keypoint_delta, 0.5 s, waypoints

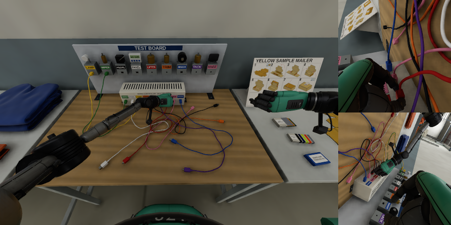R 360 324 383, -29 37 88, -94 7 -34, 12, tips 15 28 124, 15 66 125, 7 44 74, -10 40 66, -22 39 60. L -13 508 572, 1 59 81, -100 0 1, 4, tips 18 -33 124, 19 -58 125, 7 -45 63, -10 -44 55, -22 -42 51. Base. Head 0 43. Camera 566, 0 73 69, 100 0 0

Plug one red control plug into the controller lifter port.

R500501501496500499504499502t500500500i500500500m500500500r500500500l500500500 L498500505504500501495500501t503466484i505534481m500500500r500500500l501500500 B500500500
